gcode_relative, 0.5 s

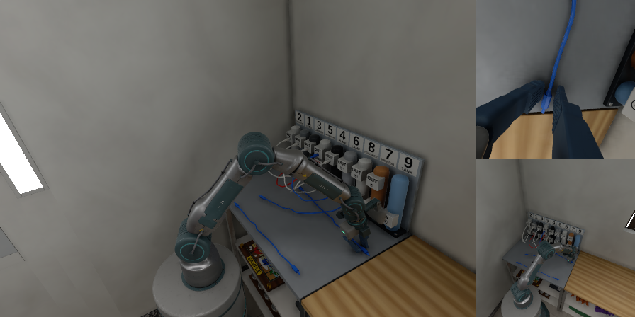R 609 -245 19, 29 -4 -96, 95 -12 29, 21. Base. Camera -55 -765 867, 33 82 -48, 89 -43 -13

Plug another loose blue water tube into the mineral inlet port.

G91 G1 X-0.2 Y0.4 Z-6.0 A0.1 B0.1 C0.0 S16.6
